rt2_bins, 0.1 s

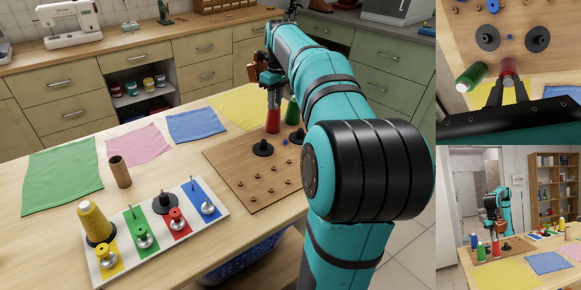R 500 -456 121, 0 0 -100, 15 99 0, 23. Camera 68 211 579, 58 -53 -63, -71 -71 -6

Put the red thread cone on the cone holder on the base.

0 127 128 132 128 128 128 226
